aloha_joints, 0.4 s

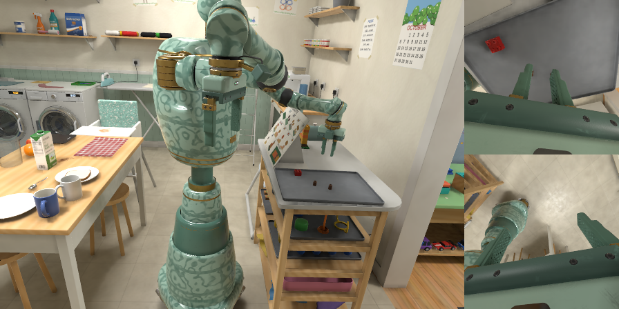R joints 94 -9 67 106 24 145 23, 336 -485 422, 0 0 -100, 0 -100 0, 110. L joints 50 39 -51 84 97 -117 -25, 494 287 146, 0 1 -100, 99 -11 0, 30. Torso joints 463. Base. Camera 595 -1018 610, -38 85 -37, 91 42 5
[0.881, 0.684, -0.895, 1.470, 1.689, -2.038, -0.428, 0.27, 1.633, -0.165, 1.176, 1.858, 0.420, 2.537, 0.405, 1.00, 0.463, 0.000, 0.000, 0.000]

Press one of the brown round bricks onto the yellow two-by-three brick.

[0.795, 0.569, -0.964, 1.484, 1.530, -1.940, -0.455, 0.27, 1.634, -0.165, 1.176, 1.858, 0.420, 2.537, 0.405, 1.00, 0.463, 0.000, 0.000, 0.000]
